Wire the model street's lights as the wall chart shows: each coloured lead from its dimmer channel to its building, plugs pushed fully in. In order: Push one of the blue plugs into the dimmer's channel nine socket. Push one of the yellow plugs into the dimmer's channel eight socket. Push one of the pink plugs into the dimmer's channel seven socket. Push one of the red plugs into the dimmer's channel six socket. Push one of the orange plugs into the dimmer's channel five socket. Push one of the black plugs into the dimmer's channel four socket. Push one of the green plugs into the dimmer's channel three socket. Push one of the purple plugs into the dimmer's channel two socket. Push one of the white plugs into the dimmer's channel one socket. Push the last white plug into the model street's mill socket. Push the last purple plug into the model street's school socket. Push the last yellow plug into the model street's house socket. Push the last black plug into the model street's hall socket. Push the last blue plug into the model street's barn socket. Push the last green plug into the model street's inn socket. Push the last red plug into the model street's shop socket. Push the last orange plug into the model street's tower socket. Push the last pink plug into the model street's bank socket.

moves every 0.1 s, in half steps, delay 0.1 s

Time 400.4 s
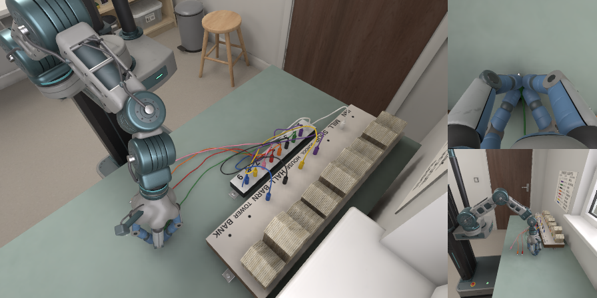C553 R456659307484594470468524592005t500489658i511500658m500513659r482500658e430551366

Rt500505497i492500495m500491495r507500497
Rt500506496i490500494m500489494r509500496
hold
Rt500506496i490500494m500490494r508500496
Rt500507496i489500494m500489494r509500496
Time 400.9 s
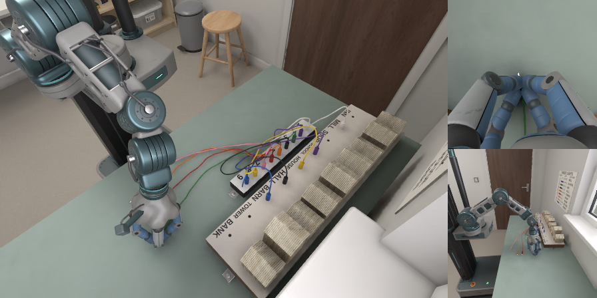C553 R456659307484594470468524592002t500490658i510500658m500511658r485500657e430551366

Rt500508496i487500493m500488493r510500495
Ri486500492m500487492r511500494
Rt500509495i485500492m500485492r512500494
Rt500510495i484500491m500484491r514500493
Rt500511494i483500490m500483490r515500492
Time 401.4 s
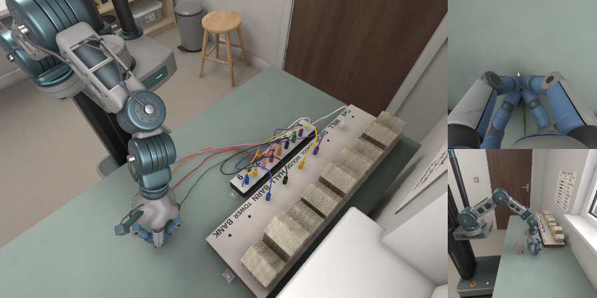C553 R456659307484594470468524592001t500491657i510500658m500511658r485500657e430551366

R500496500i482500489m500482489r516500491
R500490500t500512493i481500488m500481488r517500490
R500482500i480500488m500480488r518500490
R500476500t500513492i479500487m500478487r519500489
R500472500i478500486m500477486r520500488
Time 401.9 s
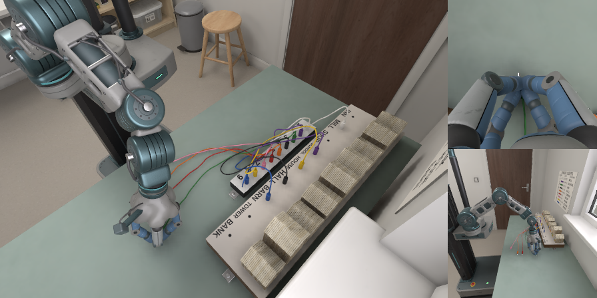C553 R456656307484594470468524592000t500491657i510500658m500511658r485500657e429549366

R500472500t500514492i477500485m500476485r521500488
R500482500t500515491i475500484m500475484r523500487
Rr523500486
hold
hold
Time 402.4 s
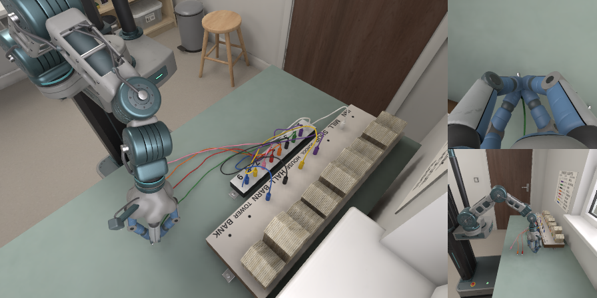C553 R456652307484594470468524592000t500492657i510500658m500511658r485500657e428547367

R500482500497502497500e485498511
R503464503493502493500
R519460518491504490500
R542466532489506485500
R564474545487506482500t500516490i474500482m500474482r524500485
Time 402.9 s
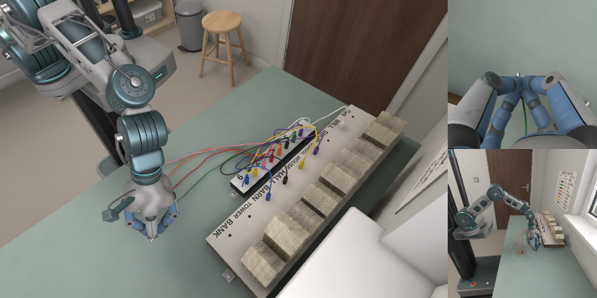C553 R459645309489593465472531591000t500492657i510500658m500511658r485500657e424543373

R573482555485506484500t500515491i475500484m500475484r523500486
R582488561485506484500t500516490i474500482m500474482r524500485
R582488561484508482500t500518489i471500480m500471480r527500483e526502547
R579486561484508482500t500520487i468500477m500468477r530500480e530508546
R578486557484506482500t500521486i467500475m500467475r532500478e530508543
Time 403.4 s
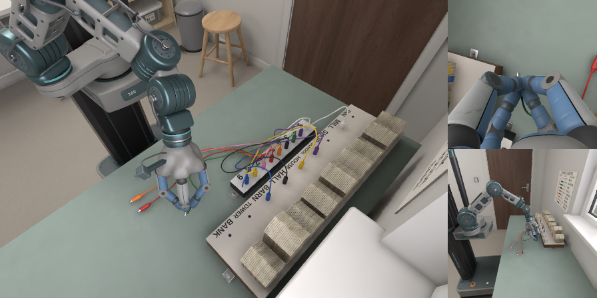C553 R480640324501588452485547587000t500492656i510500658m500510658r485500657e431542385

R563492535481506482500t500520486
R539496505480508480500t500518488i470500478m500470478r529500481
R499500463480508480500t500514492i476500484m500476484r523500486
R470508433483508483500
R468520432488506487500t500516490i472500481m500473481r526500484
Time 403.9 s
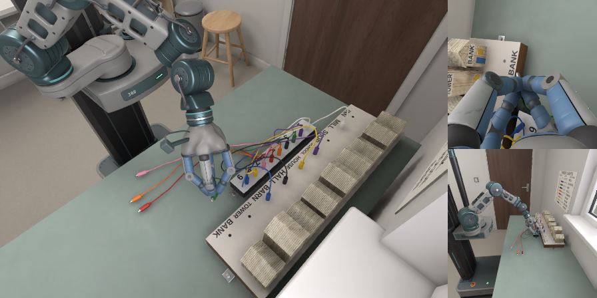C553 R489639325512577437500563578000t500492656i510500658m500510658r485500657e433545389

R487528450492502491500t500518488i470500478m500470478r529500481
R505532469t500520486i467500475m500467475r532500478
R511528482
R512526487t500518488i470500478m500470478r529500481e513530491
R511524488t500514492i476500484m500476484r523500486e513526491
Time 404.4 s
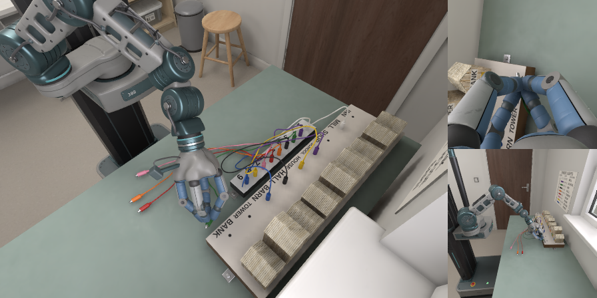C553 R488646314514573434505566575000t500493656i509500657m500510658r485500657e436551384

R508518491497502500500
R507512493496502501500
R504508496497502503500
R501506499497502503500
R503504500496502501500t500508494i483500489m500483489r517500490
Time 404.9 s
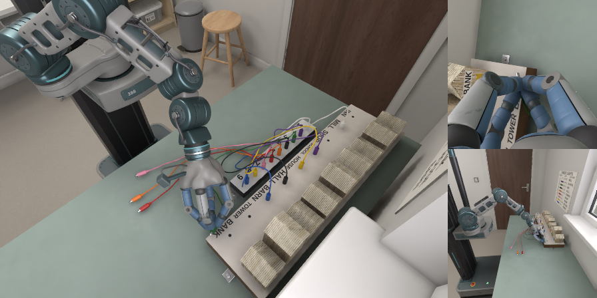C553 R490650312512572432505568573000t500492656i510500658m500510658r485500657e440555383

R503502500496504501500t500497499i498500496m500498496r505500497
R501502499496504504500t500490501i508500499m500508499r497500500
R500504497494506505500t500490502i509500500m500509500r496500501
R501506499488510508500m500509501r495500501
R504508499484514512500r496500501
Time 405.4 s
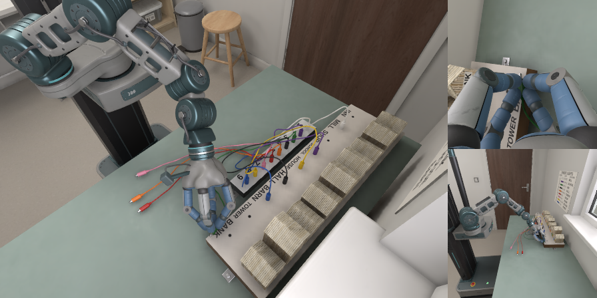C553 R490650311507569428506572569016t500482657i517500657m500517657r483500657e445559384

R506510500481516515500t500499500m500501501r496500502
R507510502479518516500m500499500
R505512503479520519500
R505514503479520519500
R503514503479518516500r502500499
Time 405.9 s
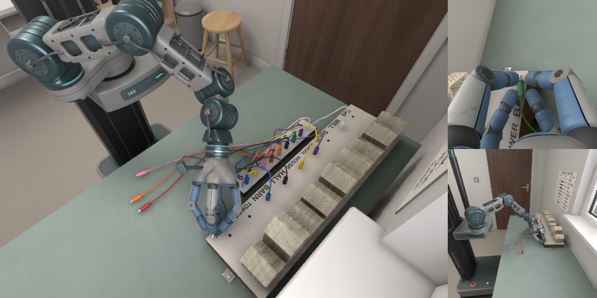C553 R492651311487554417505584554020t500481658i520500657m500520657r477500659e463572388

R503508503481516514500r502500499
R501508501488510511500r502500499
R500506500t500504500i496500500m500496500r506500499e514522501
Rt500506498i492500497m500492497r509500496e499508499
Rt500513493i481500490m500480489r521500489
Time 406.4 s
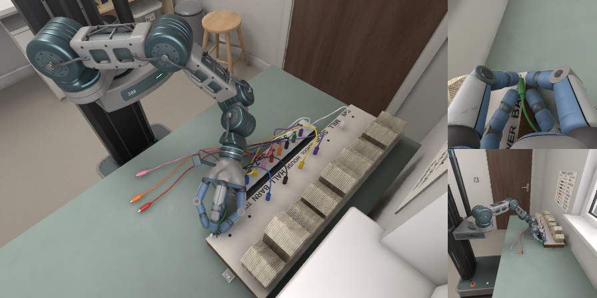C553 R493652312475543413503590543018t500483658i518500657m500519658r480500658e471581389

Rt500519489i473500483m500470481r531500481
R499502499t500517490i476500483m500469480r531500480
R497500500i478500485m500469480r531500480
R497498500
R497496500
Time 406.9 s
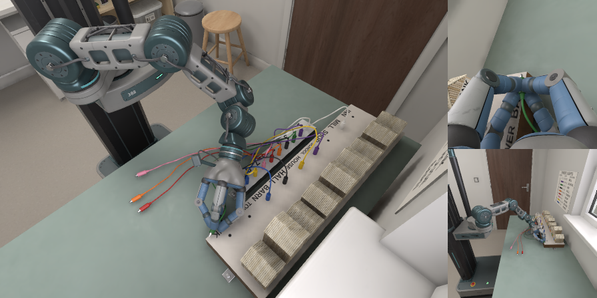C553 R492652312475543413503590544006t500491654i508500653m500515656r484500656e470580389

R497496503
R497494503
R496492504i478500484
R494488505503498497500
R491482508506496495500
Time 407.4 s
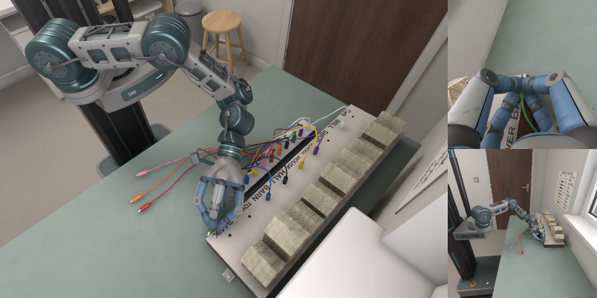C553 R491651313475543413503590544006t500490654i508500653m500515656r484500656e469578390

R488478511509494495500
R487474512509494495500
R487476509509492495500
R488480508509492495500e457462503
R493488504506496495500e472480501
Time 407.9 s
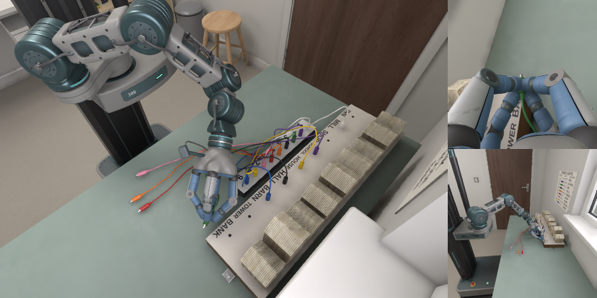C553 R488645315483551416504586551006t500490654i508500653m500515656r484500656e458566391

Re492494500
hold
hold
R495484507506504500500
R492464512511508498500
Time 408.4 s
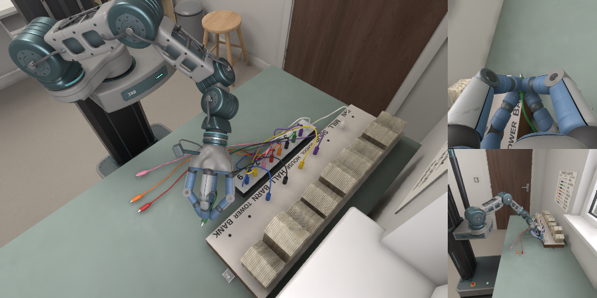C553 R488644316484553417505585553006t500490654i508500653m500515656r484500656e456564391

R507442510517512495500
R527426506522514491500e495456486
R545420508526518490500
R556422517528520489500
R573448537528520486500
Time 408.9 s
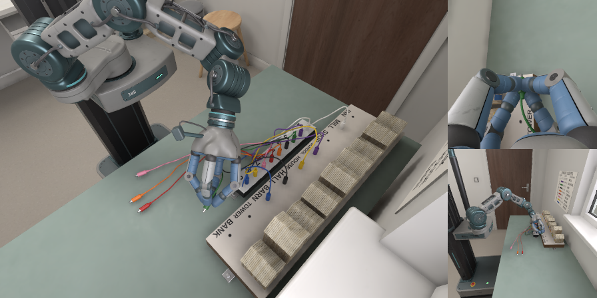C553 R493626319479569431518572566006t500490654i508500653m500515656r484500656e457552388

R583476557526520484500
R586490566525522483500
R587494567524520481500
R585496569522520480500
R584494570524520479500
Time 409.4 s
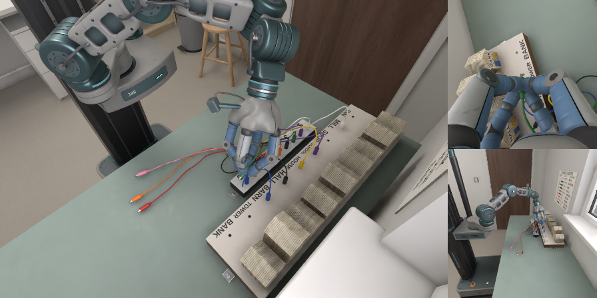C553 R516621336480586453542550576006t500490654i508500653m500515656r484500656e473551390

R585494569523520477500
R584496567520520477500
R583498568518518476500e535526515
R584496567517518474500e530540516
R584496567516520473500
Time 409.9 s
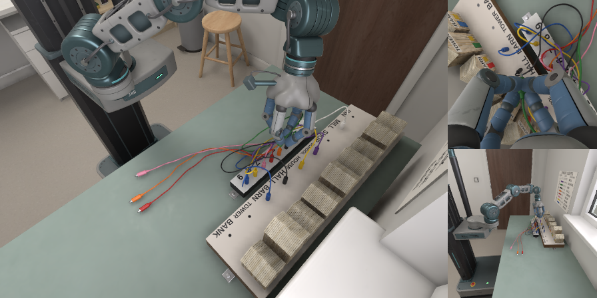C553 R539620355493596473564525573006t500490654i508500653m500515656r484500656e485557394

R584498570516520473500
R584496570514518471500
R583496568513518470500
R584498570512520471500
R584498570510520469500
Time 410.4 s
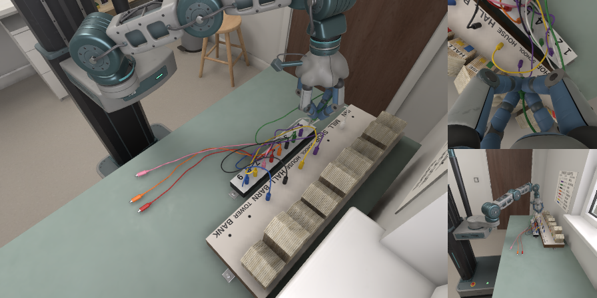C553 R562619375514598486579497561006t500490654i508500653m500515656r484500656e493570401

R584498570509518468500e517562528
R581498567506518468500e493542517
R583500568505520469500e488528516
R584508567505518469500e500524521
R584536551503512476500e515528519
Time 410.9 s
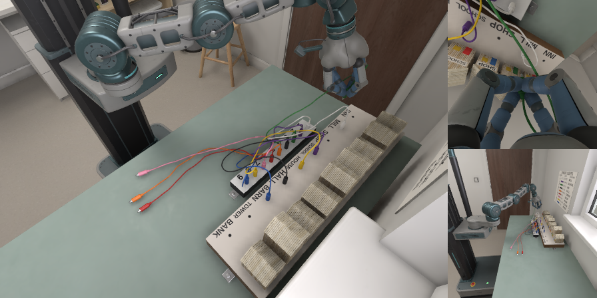C553 R585619393537592487585472545006t500490654i508500653m500515656r484500656e496578408

R572562530502506485500e521524508
R550578511500502492500
R527576503
R510562499
R501546499
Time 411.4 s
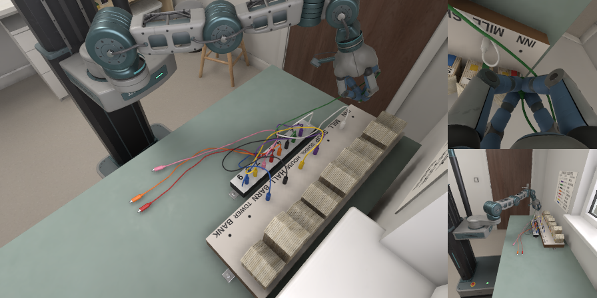C553 R599636399544589485584465541006t500490654i508500653m500515656r484500656e500586410

R500534500
R500526500
R499520499
R499512499
R500506500
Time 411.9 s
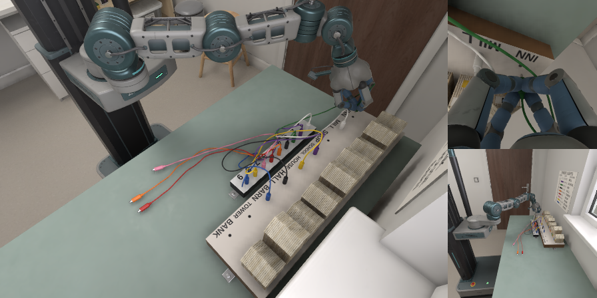C553 R599643399545588485584464541006t500490654i508500653m500515656r484500656e499589409

Re496452493
Re496450493
Re496450493
hold
hold
R499510499
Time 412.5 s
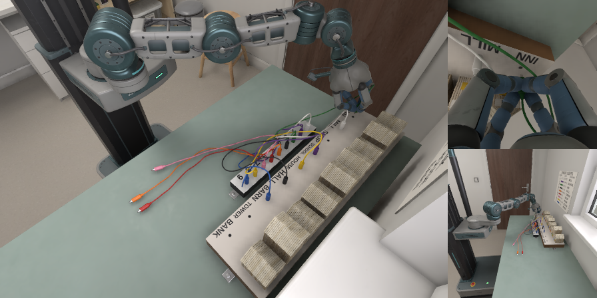C553 R599644399545588485584464541006t500490654i508500653m500515656r484500656e499590409

R497518497499500499500e495500497
R499518499e495492497
R500512500e499494499
R500512500e501496499
R500512500e501492499
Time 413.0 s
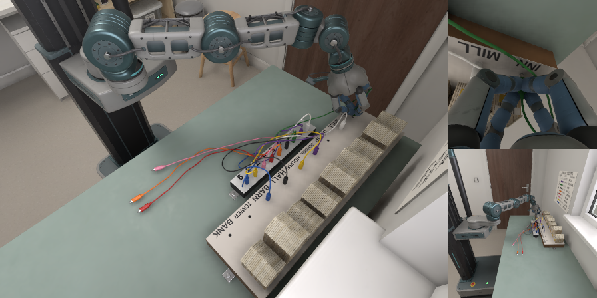C553 R599648399545588485584464541006t500490654i508500653m500515656r484500656e498589409

R499518499e500494497
R499520499e504498499
R499524499
R500526500
R499526499
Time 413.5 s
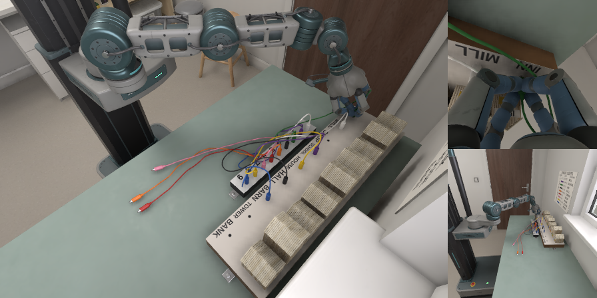C553 R599650399546587485583463541006t500490654i508500653m500515656r484500656e498588408

hold
R500514497
R500508497
R499502499
R499498499
hold
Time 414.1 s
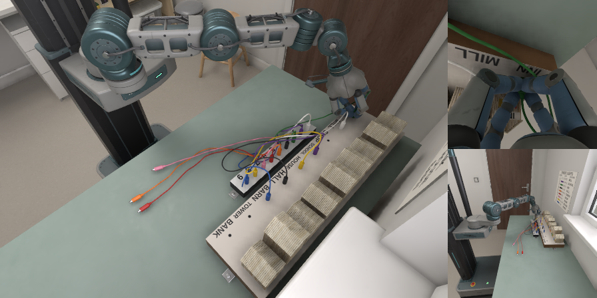C553 R599650399546588485584464541006t500490654i508500653m500515656r484500656e498587408

R501498499
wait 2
Rm500471480
Rt500508495i486500491m500478487r522500486
Rt500496500i502500500m500495496r506500496
Rt500488503i513500504m500507501r494500501
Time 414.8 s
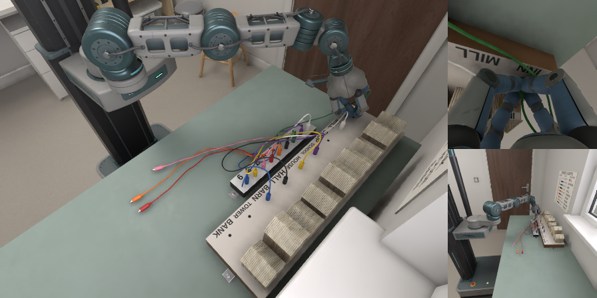C553 R599650399545588485584464541007t500489654i509500653m500515656r484500656e498587408

Rt500488503i514500504m500509501r492500501
R500498500i512500504m500509502r492500502
Ri506500502m500504501r496500501
R499500501t500498501r499500500
hold
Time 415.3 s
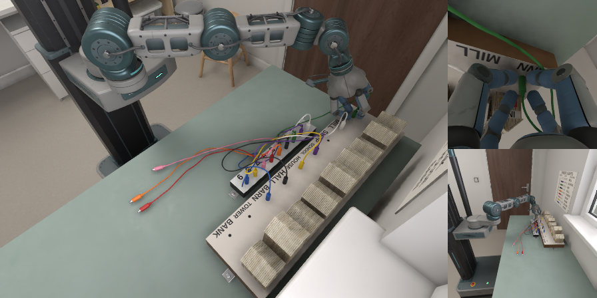C553 R599649399545588485584464541028t500477657i523500657m500524657r476500658e498587408

Rm500499500
R500500500
R500498500
R500494500
R500486500
R499478499
R491470502
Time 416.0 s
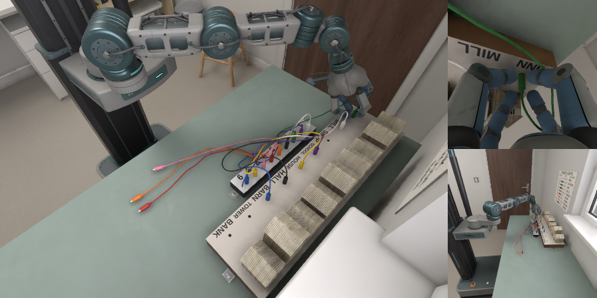C553 R599646399546588485584464541028t500476658i523500657m500523657r476500657e498585408

R484464506
R475454511
R471444513t500501500i499500500
R474434513501494504500t500505498i493500497m500494497r507500497e487468501
R481424514504490510500t500503500i498500500m500498500r503500500e500460500
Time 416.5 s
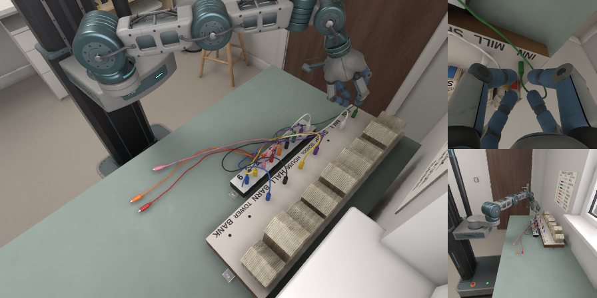C553 R593633402545588486583464542025t500478657i522500657m500522657r478500657e493578408

R478414514504486513500t500505498i493500497m500492497r507500497e501450499
R465408515503482516500t500499501i502500501m500502501r498500501
R434434510503480516500i502500501m500502501r498500501
R406470506503482516500t500498501m500503502
R389490502503482516500r499500501
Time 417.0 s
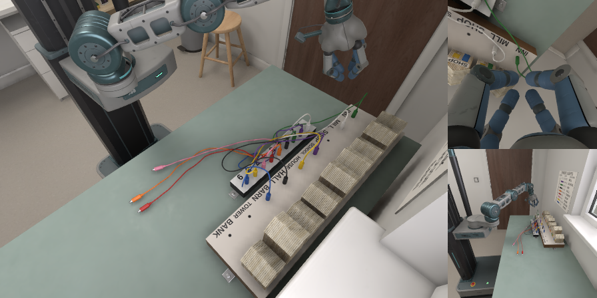C553 R579615405535593495580473554023t500479657i521500657m500521657r479500657e485566405

R386498505503482516500
R389504505502482517500
R388504504502482517500
R387502502502482517500e421502487
R387502502502482517500e423490489
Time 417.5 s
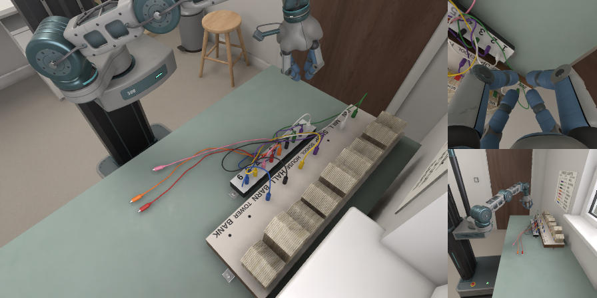C553 R548615406523597500573482566023t500479657i521500657m500521658r479500657e462564401

R388504495502482517500
R392508481502482517500
R400516458499482517500
R410520438499482517500
R416522427499482517500e455500473
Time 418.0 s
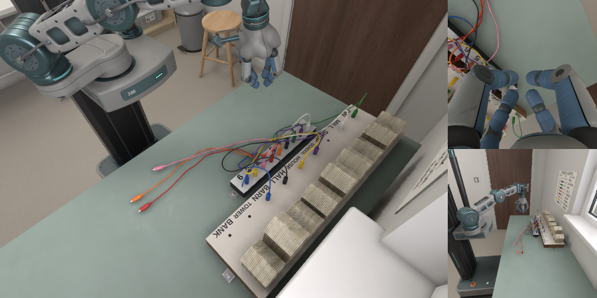C553 R520618399510600502563492577023t500479657i521500657m500521658r479500657e443560399

R418522423499482517500e460510474
R419524422498482515500e465522475
R419522425498482515500
R419522425498484515500
R419522425496484514500
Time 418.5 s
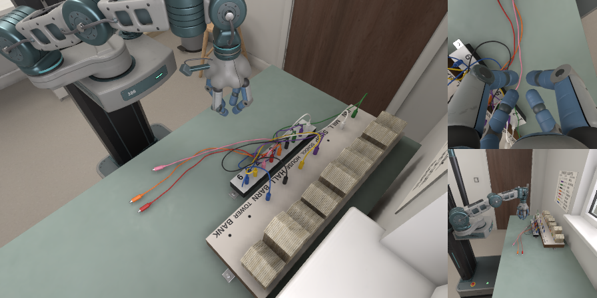C553 R498623378496600500550502587023t500479657i521500657m500521658r479500657e432566393

R421522423495482515500
R421522426495482515500e474528465
R421522426494484514500e476520455
R419522425494484514500e476518455
R419520425494484514500e477514453
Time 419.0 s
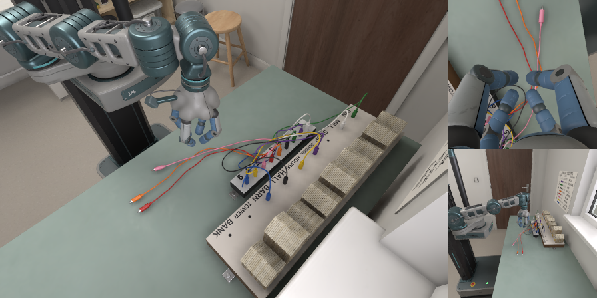C553 R476629357484599493534512593023t500479657i521500657m500521658r479500657e425574383

R422522425494484514500
R423526426494484514500
R426530432494484514500
R443542451494486511500
R466550471495488510500
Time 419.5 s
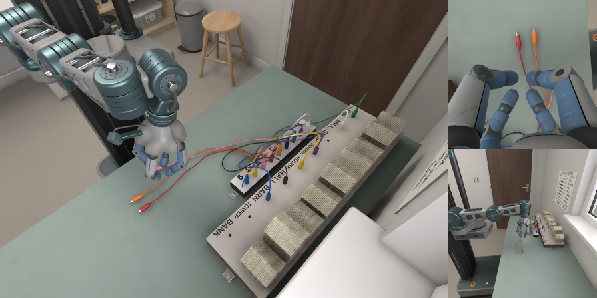C553 R456637339476596484518521596023t500479657i521500657m500521658r479500657e418584375

R482546486495490507500
R491536492496494504500
R495526497497496503500
R497518497
R499510499500498503500
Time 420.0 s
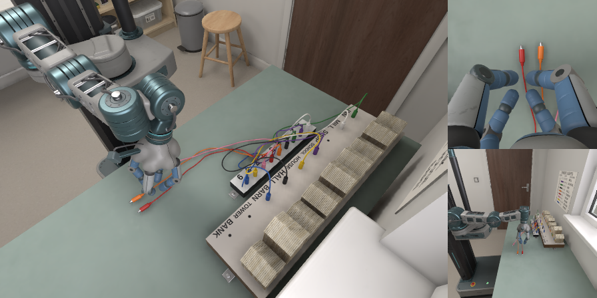C553 R453646337473594480511524596023t500479657i521500657m500521658r479500657e418593374

hold
hold
R500484500
R500464500
R499442501
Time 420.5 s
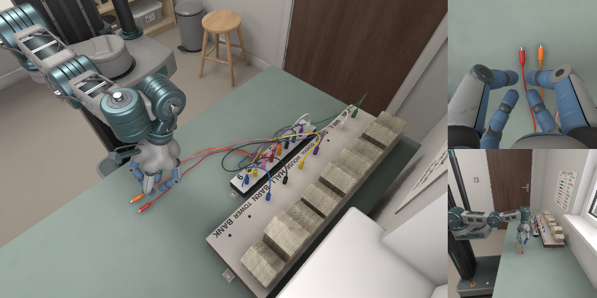C553 R453643336472594480511524597023t500479657i521500657m500521658r479500657e418590374

R500432500
R500438500
R500454500
R500476500
hold
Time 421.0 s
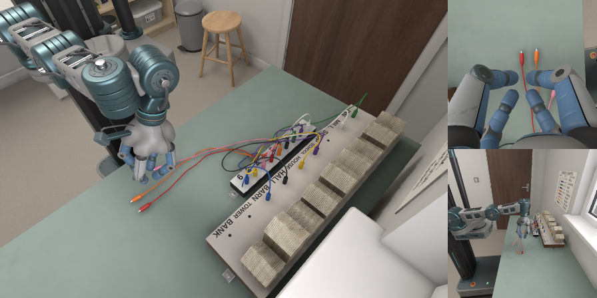C553 R453629337472594480511524596023t500479657i521500657m500521658r479500657e417577375

R500500500
hold
hold
R503500503
R508502509504502499500
R515502519510502499500e504488502
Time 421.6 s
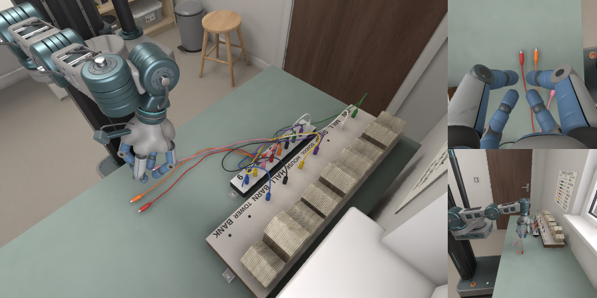C553 R454629338472594481511523597023t500479657i521500657m500521658r479500657e418577375

R521502530516502499500e505484506
R529502538520502498500e510478505
R537502545524502497500e511470506
R544500544524504494500e509464510
R547502544525504491500e509460510
